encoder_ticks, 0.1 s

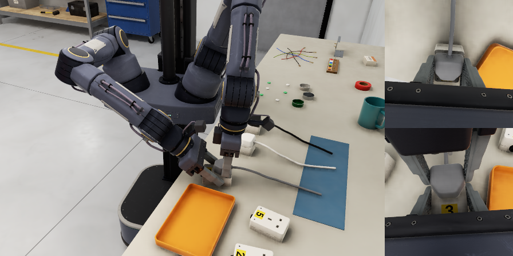R joints -13 87 47 64 -32 33 -54, 460 321 21, -12 76 -64, 99 15 0, 55. L joints 6 29 -14 99 -12 48 88, 457 338 52, 1 -6 -100, 99 15 1, 49. Torso joints 512. Camera 1128 431 613, -80 -23 -55, -28 96 1
1895,3040,2588,2772,1680,2423,1431,55,2117,2375,1889,3171,1909,2591,3051,49,512

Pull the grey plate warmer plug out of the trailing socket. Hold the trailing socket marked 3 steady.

1896,3050,2584,2770,1676,2419,1427,45,2141,2369,1903,3162,1935,2604,3019,39,511
